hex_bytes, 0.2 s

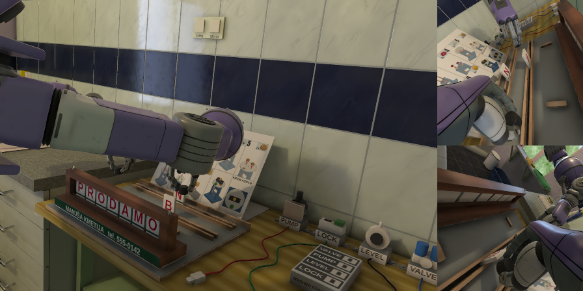R -66 329 933, 7 96 25, -97 1 24, 22, tips 15 27 125, 23 65 126, 6 65 126, -10 41 61. L -296 340 1082, -1 100 1, -99 -1 13, 21, tips 15 -29 124, 23 -65 125, 6 -65 124, -10 -41 58. Base. Camera 446, 2 21 98, 99 -11 0

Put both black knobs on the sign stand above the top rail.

9C77B36EB76C8005BEED77F87D680380B80D8028008107F880080A7F095B90674A7EF81548EF058008008008008008008008008008007F67EB800800800
